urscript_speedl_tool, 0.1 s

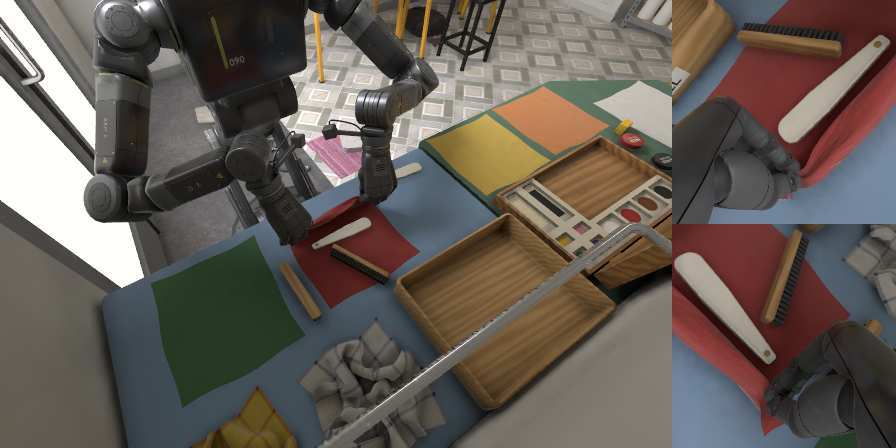R -105 607 412, -15 96 24, 70 27 -66, 0, tips 15 41 124, 22 47 124, 8 49 126, -12 47 122, -28 49 110. L 56 613 510, -16 95 26, -26 -29 92, 0, tips 15 -40 125, 20 -52 126, 3 -47 125, -13 -47 122, -28 -49 109. Base. Camera 663, -2 82 57, 100 2 0

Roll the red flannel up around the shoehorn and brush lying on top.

speedl(in_tool([0.014, -0.045, 0.059, -0.40, -0.17, 0.01]), a=5) # right
rq_move(254) # right
set_thumb([0.000, 0.000, 0.000]) # right
set_index([0.000, 0.000, 0.000]) # right
set_middle([0.000, 0.000, 0.000]) # right
set_ring([0.000, 0.000, 0.000]) # right
set_little([0.000, 0.000, 0.000]) # right
speedl(in_tool([0.013, 0.037, 0.052, 0.47, -0.10, -0.04]), a=5) # left
rq_move(255) # left
set_thumb([0.000, 0.000, 0.000]) # left
set_index([0.000, 0.000, 0.000]) # left
set_middle([0.000, 0.000, 0.000]) # left
set_ring([0.000, 0.000, 0.000]) # left
set_little([0.000, 0.000, 0.000]) # left
set_base([0.000, 0.000, 0.00])
